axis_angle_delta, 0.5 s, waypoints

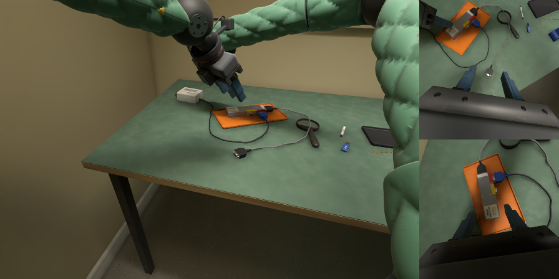R 830 -425 912, -15 -54 -83, -96 26 1, 66. L 600 -301 1011, 14 -56 -82, -97 -23 0, 56. Camera 143 -39 1223, 76 -33 -57, -40 -92 0

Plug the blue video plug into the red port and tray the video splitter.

done
